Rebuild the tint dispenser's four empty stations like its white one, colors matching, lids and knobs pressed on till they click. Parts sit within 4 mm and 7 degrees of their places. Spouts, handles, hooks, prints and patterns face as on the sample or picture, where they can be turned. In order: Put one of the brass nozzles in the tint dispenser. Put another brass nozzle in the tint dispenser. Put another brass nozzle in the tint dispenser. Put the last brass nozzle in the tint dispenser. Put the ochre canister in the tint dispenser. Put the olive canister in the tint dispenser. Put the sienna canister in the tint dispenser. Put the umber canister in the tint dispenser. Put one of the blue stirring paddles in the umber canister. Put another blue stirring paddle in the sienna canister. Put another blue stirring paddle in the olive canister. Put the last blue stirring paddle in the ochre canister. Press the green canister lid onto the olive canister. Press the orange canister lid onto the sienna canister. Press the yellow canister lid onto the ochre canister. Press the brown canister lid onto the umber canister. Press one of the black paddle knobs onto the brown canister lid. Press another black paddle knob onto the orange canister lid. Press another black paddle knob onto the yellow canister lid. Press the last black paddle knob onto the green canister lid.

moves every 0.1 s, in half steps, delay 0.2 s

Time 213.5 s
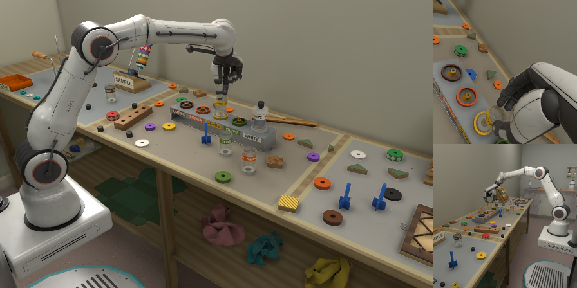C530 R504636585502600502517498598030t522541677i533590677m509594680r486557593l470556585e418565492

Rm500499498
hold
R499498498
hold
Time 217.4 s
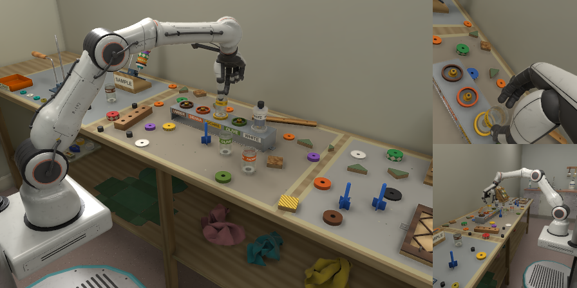C530 R505637587496600496517505598047t521532677i533600678m509601678r486557593l470556585e423571496

hold
hold
Rt500505500i500494500m500494500
hold
Rt500505500i500494500m500494500
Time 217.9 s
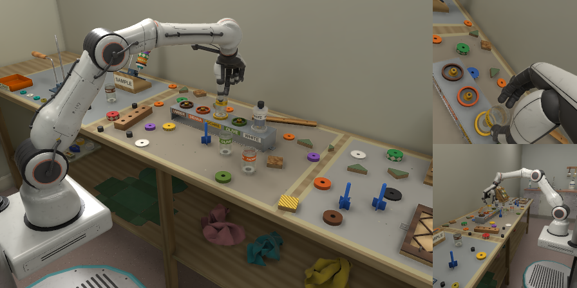C530 R505638587496600496517505598047t521532677i533600678m509601678r486557593l470556585e424571496

Rt500506499i500497499m500497499
Rt502520495i499491497m499491496r500500497l501500497
Rt503533490i498485496m499485494r500500496
Rt503536488i498483495m499483493r500500496l501501496
Ri498482495m499483494r500500496l501501496
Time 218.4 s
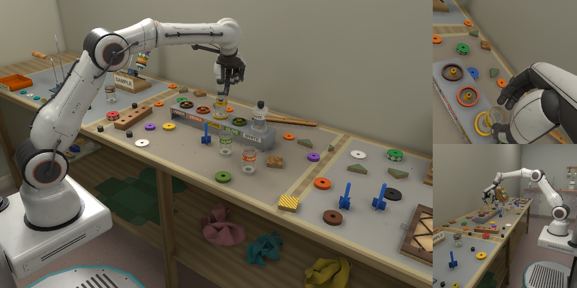C530 R505638587496600496517505598039t521535677i534595678m509596679r486557593l470556585e424571496

Rt503524492i498488497r500500496
Rt503523493i498489497m500486495r500501496l501501497
Rt503520494i498490497m500488495r500501496l500501497
R499504496t503516495i499493498m500490496r500500498l500500498
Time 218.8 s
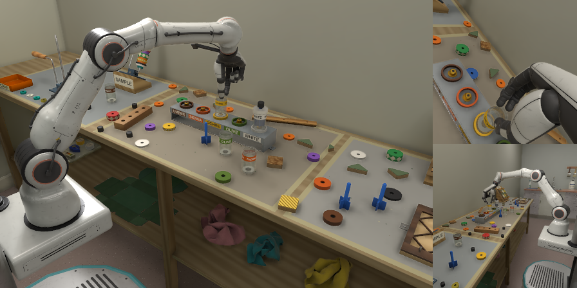C530 R505637587496600496517505598023t521547674i534589677m508592677r486557587l470557579e423571496

R497498497t502502499i499503500m500500499r500499503l501499502
R497496497t501486502i500513501m501510500r500499503l500500505
R499496498t500480502i500517501m501514501r499500508l500499505
R499496498t499478502m501513501r499501505l500500504
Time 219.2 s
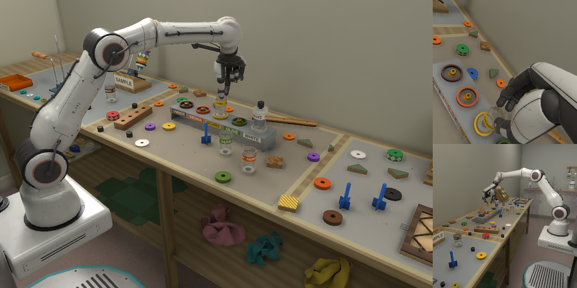C530 R505637587496600496517505598023t521547675i533589677m508592677r486558584l470557576e424571496

Rr499501505l500500502
Rt500497500m500502500r500500502l500500502
hold
hold
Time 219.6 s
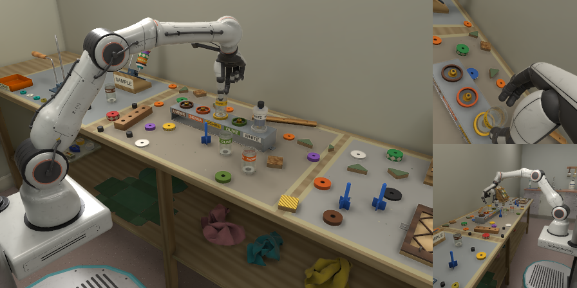C530 R505636587496600496517505598059t521526676i533606678m509606678r486557592l470557583e424571496

Rl501499501
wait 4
R499508498499500498500
R497518500
R497522500497500500500
